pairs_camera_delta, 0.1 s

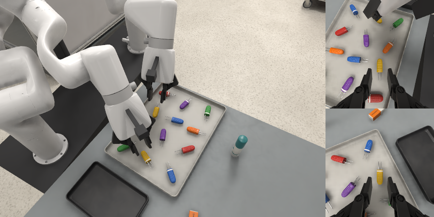R -65 101 612, 31 85 43, -84 45 -29, 34. L -20 -47 702, -9 92 38, -97 -16 16, 34. Camera 1465, -3 -59 -81

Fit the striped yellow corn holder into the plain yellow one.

R: position x=+8 y=+21 z=+9 rotation rx=+0.0 ry=+0.0 rz=-0.1 | L: position x=+0 y=+0 z=+0
